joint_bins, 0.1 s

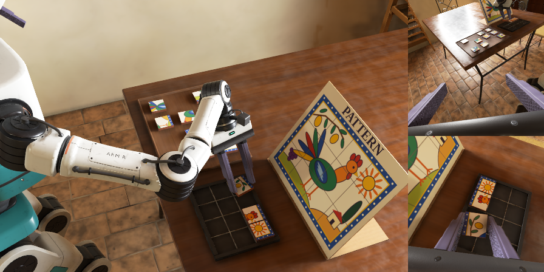R joints 68 48 -75 83 -128 109 130, 494 -442 72, -9 -52 -85, -99 16 0, 49. L joints -42 39 74 128 -61 92 -51, 274 363 237, 52 -65 -55, -79 -61 -2, 128. Torso joints 315. Camera -107 -948 1066, 47 51 -72, 74 -67 0

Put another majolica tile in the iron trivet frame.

128 125 126 116 130 126 133 80 128 128 128 128 128 128 128 255 128
